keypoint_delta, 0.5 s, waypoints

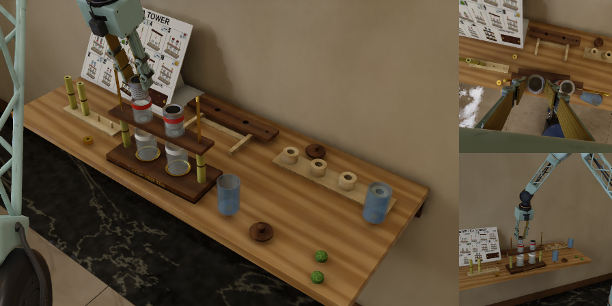R -238 672 1145, 14 97 20, 82 0 -57, 52. Base. Camera 957, 0 63 78, 100 0 0

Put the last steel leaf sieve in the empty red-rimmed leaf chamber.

R501512499507501495492501505 B500500500
